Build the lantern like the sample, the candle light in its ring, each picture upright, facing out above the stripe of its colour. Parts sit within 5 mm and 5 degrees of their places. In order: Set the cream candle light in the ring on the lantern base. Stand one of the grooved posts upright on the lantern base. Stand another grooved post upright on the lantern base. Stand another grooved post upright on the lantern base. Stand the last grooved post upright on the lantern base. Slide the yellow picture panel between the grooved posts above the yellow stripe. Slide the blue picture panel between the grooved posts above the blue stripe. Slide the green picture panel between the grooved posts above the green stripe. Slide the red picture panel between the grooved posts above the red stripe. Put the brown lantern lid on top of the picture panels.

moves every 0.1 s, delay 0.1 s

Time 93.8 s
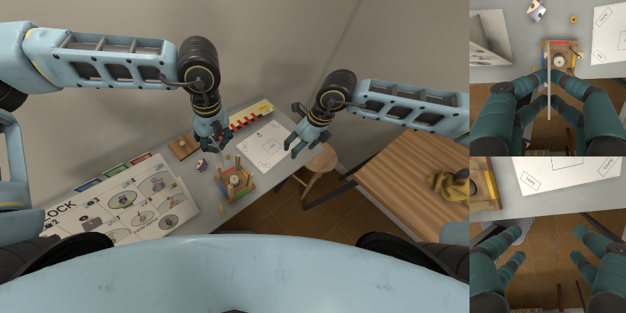C560 R554611322500600500587500548060t519462631i519538631m481538631r481462631e614545276 L485592313500600500586500551000t519508630i519495630m481495631r481508630e410528297 E500560

L538500504501500498500
L544501505501500497500t500488494r500479488
L543506505
L536512503502500498500
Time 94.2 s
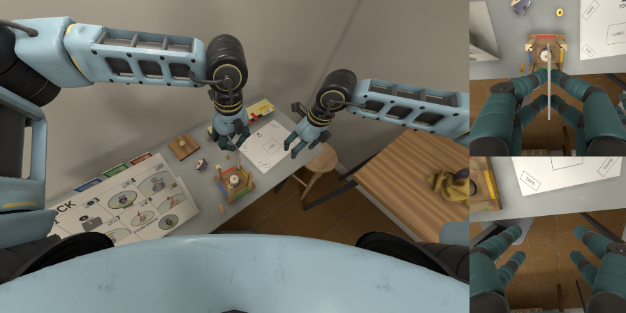C560 R554611322500600500587500548060t519462631i519538631m481538631r481462631e614545276 L498592315502600501586498551000t519508630i519495630m481495631r481508630e421528301 E500560

L524518502
L514520501
L506517500
L501512499
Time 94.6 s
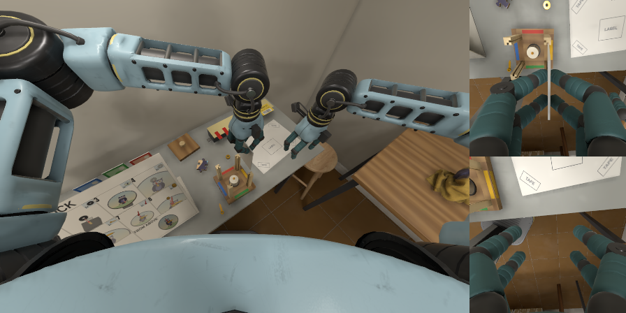C560 R554611322500600500587500548060t519462631i519538631m481538631r481462631e614545276 L507598316503600502586497551000t519508630i519495630m481495631r481508630e430531304 E500560

L499506499500500499500
hold
hold
hold
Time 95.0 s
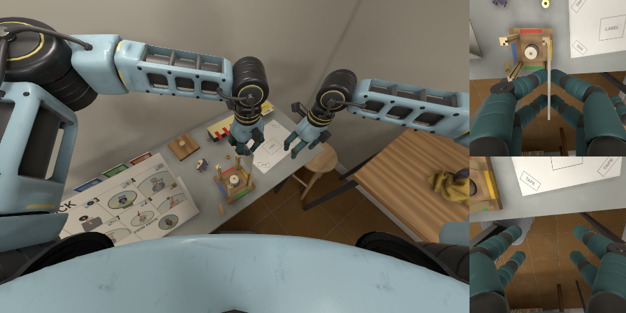C560 R554611322500600500587500548060t519462631i519538631m481538631r481462631e614545276 L508601316503600502586496551000t519508630i519495630m481495631r481508630e431533304 E500560

L499500498
L499501498499501501500
L500502499499501502500
L500502499498500503500
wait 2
